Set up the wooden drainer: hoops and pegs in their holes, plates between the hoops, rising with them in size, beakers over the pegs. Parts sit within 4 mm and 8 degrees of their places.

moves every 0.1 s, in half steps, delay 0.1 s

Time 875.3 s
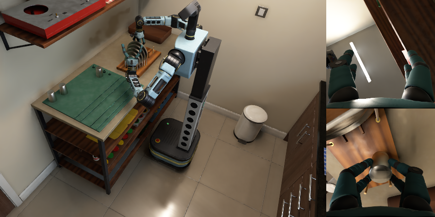C546 R472793722500600500433500574030t519477631i519523630m481522631r481477630e548734731 L467733623497414550400502497112t519566631i519434631m481434631r481566631e498765526

R504534498i501484495m501484495r501514496
Rt499507498i501490497m501490497r501509497
R502508499i501490497m501490497r501509497
Ri501490497m501490497r501509497
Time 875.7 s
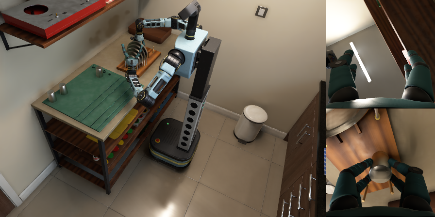C546 R472797722500600500433500574030t519477631i519523631m481522631r481477630e548736730 L467733623497414550400502497112t519566631i519434631m481434631r481566631e498765526

Ri501490497m501489497r501509497
Ri501490497m501489497r501509497
Ri501490497m501489497r501509498
R502500499
hold
R502502499
hold
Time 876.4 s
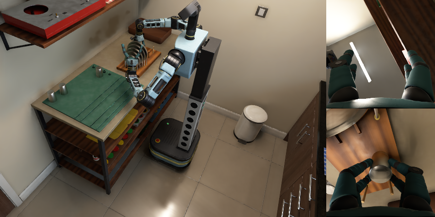C546 R472797722500600500433500574030t519477631i519523631m481522631r481477630e548736730 L467733623497414550400502497112t519566631i519434631m481434631r481566631e498765526

R504502498
R504502498
hold
R503502501
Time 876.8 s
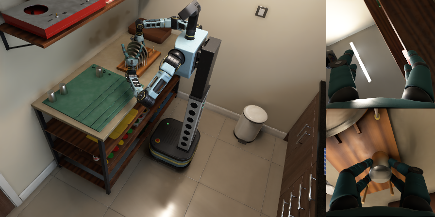C546 R472798722500600500433500574030t519477631i519523631m481522631r481477630e549736730 L467733623497414550400502497112t519566631i519434631m481434631r481566631e498765526

hold
hold
R502500499
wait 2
Rt500504500i501495499m501495499r501505499
Rt501500500i500500501m500500501r500501500
Rt500498500i500502500m500502500r500498500
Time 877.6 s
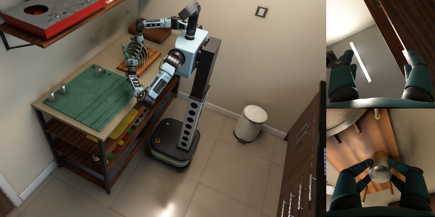C546 R472798722500600500433500574031t519476631i519523631m481523631r481477630e548736730 L467733623497414550400502497112t519566631i519434631m481434631r481566631e498765526

Rt500496500i500504500m500504500r500496500
Rt499491500i500508500m500509500r500491500
Ri500508500m500509500r500491500
Rm500506500r500494500
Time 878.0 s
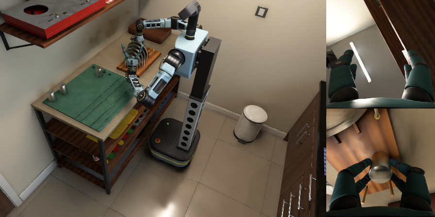C546 R472798722500600500433500574043t519470631i519529631m481529631r481471631e548736730 L467733623497414550400502497112t519566631i519434631m481434631r481566631e498765526

Rt500499500i500503500r500498500
Ri500501500
hold
R502486499
R502466499
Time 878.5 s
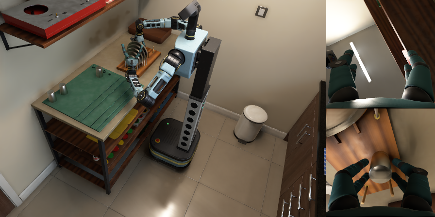C546 R472798722500600500433500574050t519467631i519533631m481533631r481467631e548736730 L467733623497414550400502497112t519566631i519434631m481434631r481566631e498765526

R502438499
R502412499
R502392499
R502380499
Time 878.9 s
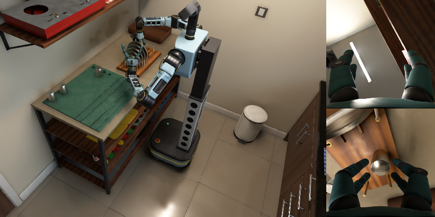C546 R472788722500600500433500574050t519467631i519533631m481533631r481467631e549731731 L467733623497414550400502497112t519566631i519434631m481434631r481566631e498765526

R507378496501500502500
R516384492501500506500
R531400486506500515500
R548420480511500526500
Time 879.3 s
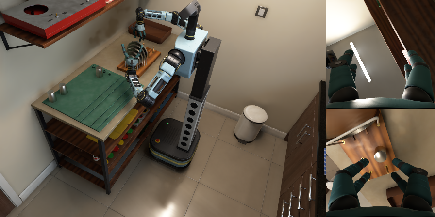C546 R474766721496600501433496574050t519467631i519533631m481533631r481467631e551725733 L467733623497414550400502497112t519566631i519434631m481434631r481566631e498765526

R562434472516500535500
R573444467516500539500
R576448463517500541500
R576450463516500539500
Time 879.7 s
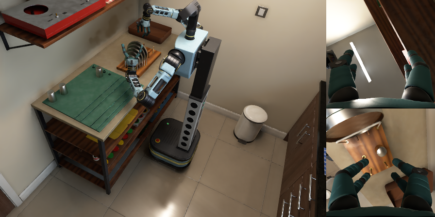C546 R483757717478597510435478573050t519467631i519533631m481533631r481467631e566723739 L467733623497414550400502497112t519566631i519434631m481434631r481566631e498765526

R568456467514500536500
R556464473511500530500
R537476481508500520500
R521486489
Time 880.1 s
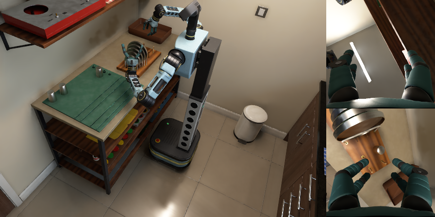C546 R493749712459589518442459570050t519467631i519533631m481533631r481467631e578721741 L467733623497414550400502497112t519566631i519434631m481434631r481566631e498765526

hold
hold
hold
hold
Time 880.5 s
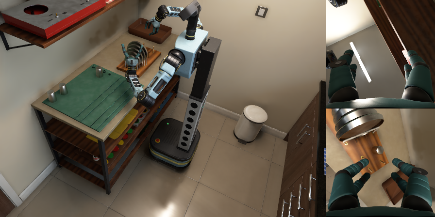C546 R494748711456588519443456570050t519467631i519533631m481533631r481467631e579721741 L467733623497414550400502497112t519566631i519434631m481434631r481566631e498765526

hold
B500505505
B500515515
B499526526
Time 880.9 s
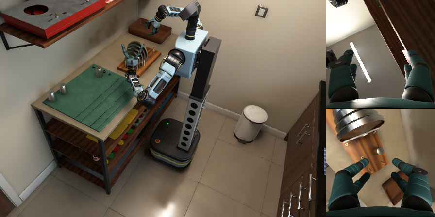C546 R492749709456588518442457569050t519467631i519533631m481533631r481467631e576721739 L466733620496414551400502495112t519566631i519434631m481434631r481566631e499765522

B498536536
B498545544
B498552551
B497557557
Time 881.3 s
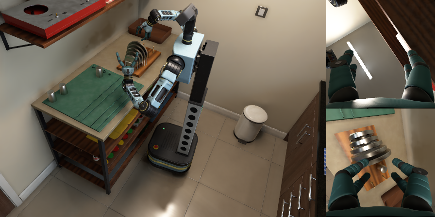C546 R470748673454588511432457559050t519467631i519533631m481533631r481467631e553721720 L458733581488414549402502480112t519566631i519434631m481434631r481566631e505765495

B496561561
B495564563
B495564563
B496562562
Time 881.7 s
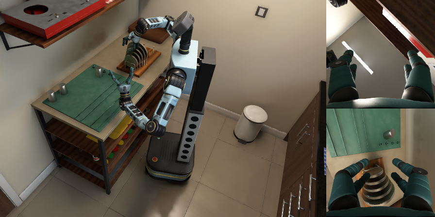C546 R454748631453588503423457547050t519467631i519533631m481533631r481467631e524721688 L457733539480414546407502464112t519566631i519434631m481434631r481566631e519765458

B497559559
B497554554
B497547546
B498538538
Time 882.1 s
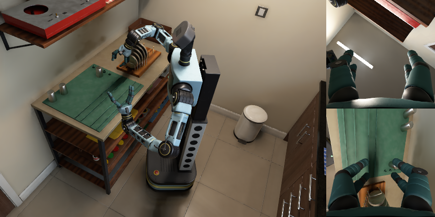C546 R444748584453588495416457532050t519467631i519533631m481533631r481467631e505721656 L464733493472413542415502448112t519566631i519434631m481434631r481566631e538765428

B499529529
B499519520
B500509509
B504503506
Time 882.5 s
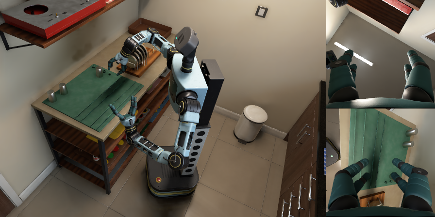C546 R443748571453588493414456528050t519467631i519533631m481533631r481467631e499721643 L468733482470414540417502444112t519566631i519434631m481434631r481566631e546765418

B511504512
B520509522
B529514532
B537518542
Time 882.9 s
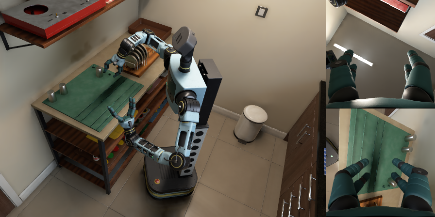C546 R431748557454588489413456521050t519467631i519533631m481533631r481467631e484721634 L463733470467414538422502437112t519566631i519434631m481434631r481566631e546765412

B544521550
B549523555
B552525560
B554527563
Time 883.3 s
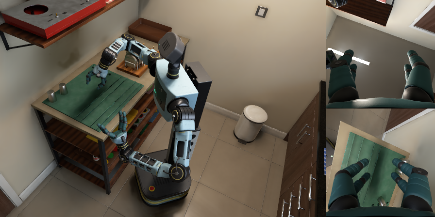C546 R411749524456588482410457508050t519467631i519533631m481533631r481467631e450721606 L455733443462414533432502426112t519566631i519434631m481434631r481566631e547765397

B555528564
B555528563
B553526561
B549524557
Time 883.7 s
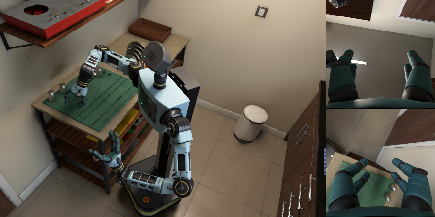C546 R394749478460588474410457490050t519467631i519533631m481533631r481467631e416721566 L453733407456414525448502415112t519566631i519434631m481434631r481566631e552765380

B544522551
B538519543
B531514535
B522510526
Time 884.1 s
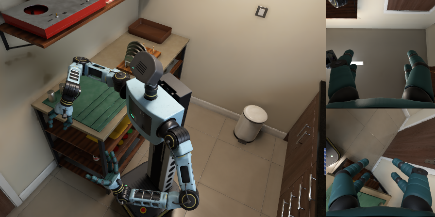C546 R388748444464588469413457478050t519467631i519533631m481533631r481467631e398721535 L456733381453414518460502409112t519566631i519434631m481434631r481566631e557765369

B514506516
hold
hold
R498500512 B500500500
